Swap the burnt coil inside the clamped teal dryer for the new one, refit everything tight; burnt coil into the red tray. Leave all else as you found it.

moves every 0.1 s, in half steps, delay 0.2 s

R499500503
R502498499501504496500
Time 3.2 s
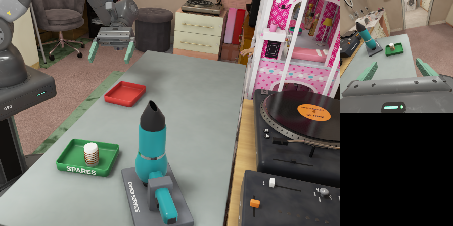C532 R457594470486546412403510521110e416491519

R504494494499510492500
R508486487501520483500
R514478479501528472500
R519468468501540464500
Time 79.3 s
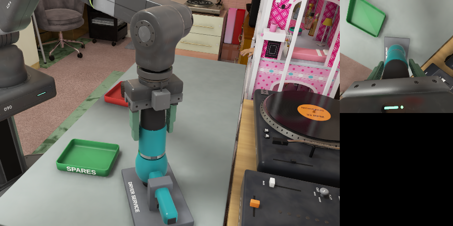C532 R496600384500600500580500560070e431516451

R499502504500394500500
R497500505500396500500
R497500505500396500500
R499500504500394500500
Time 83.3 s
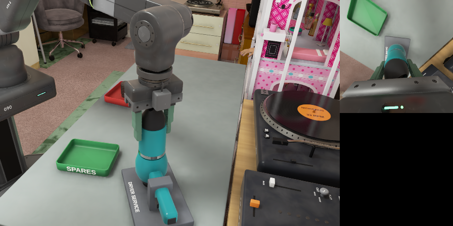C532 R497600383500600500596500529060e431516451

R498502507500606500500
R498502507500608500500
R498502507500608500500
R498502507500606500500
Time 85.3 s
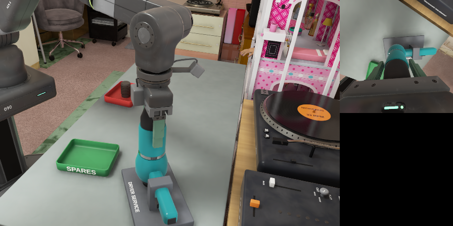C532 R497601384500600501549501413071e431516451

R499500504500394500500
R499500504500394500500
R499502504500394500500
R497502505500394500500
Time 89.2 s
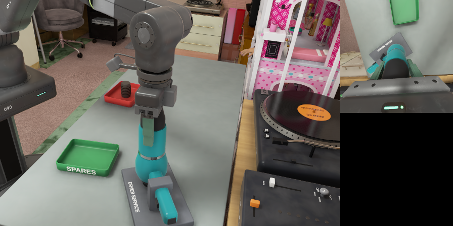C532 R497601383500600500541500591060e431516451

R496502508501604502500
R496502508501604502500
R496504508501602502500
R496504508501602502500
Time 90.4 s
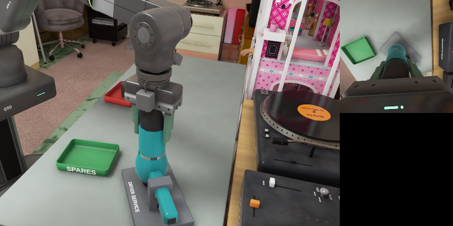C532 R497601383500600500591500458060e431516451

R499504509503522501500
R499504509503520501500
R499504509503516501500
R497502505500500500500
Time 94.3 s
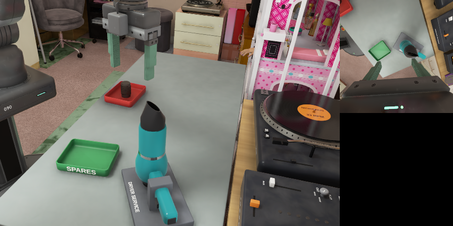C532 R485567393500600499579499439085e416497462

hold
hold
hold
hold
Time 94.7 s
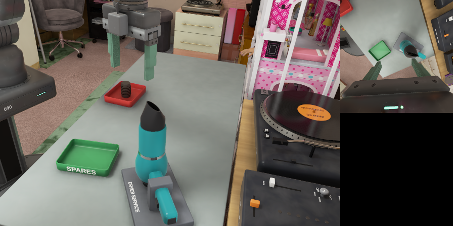C532 R485567393500600499579499439085e416497462

hold
hold
hold
hold
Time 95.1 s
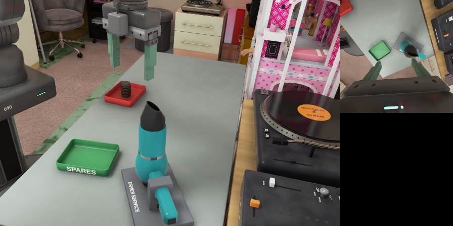C532 R485567393500600499579499439085e416497462

done
